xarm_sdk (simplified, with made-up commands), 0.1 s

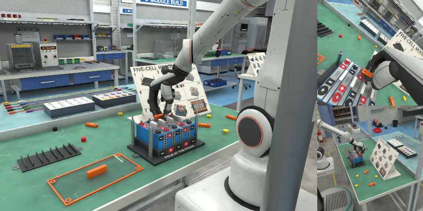R 525 -24 119, 1 0 -100, 100 8 1, 27, tips 21 43 176, 34 91 178, 9 91 178, -14 58 88, -31 56 78. Base. Camera -211 521 438, 77 -56 -30, -58 -81 1
arm.set_servo_cartesian([524.7, -23.8, 119.5, 179.7, 0.2, 94.7])
arm.set_gripper_position(166)
arm.move_thumb(20.9, 42.8, 176.2)
arm.move_index(33.5, 90.8, 177.7)
arm.move_middle(8.5, 90.6, 177.8)
arm.move_ring(-14.4, 57.7, 88.2)
arm.move_little(-31.0, 56.3, 78.4)
base.move(0.0, 0.0, 0.0)

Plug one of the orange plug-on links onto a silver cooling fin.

arm.set_servo_cartesian([524.7, -24.2, 126.9, 179.6, 0.2, 94.7])
arm.set_gripper_position(186)
arm.move_thumb(21.7, 39.1, 176.5)
arm.move_index(33.6, 90.4, 177.7)
arm.move_middle(8.5, 90.4, 177.6)
arm.move_ring(-14.4, 57.7, 91.2)
arm.move_little(-29.9, 54.6, 81.9)
base.move(-0.1, 0.0, 0.0)
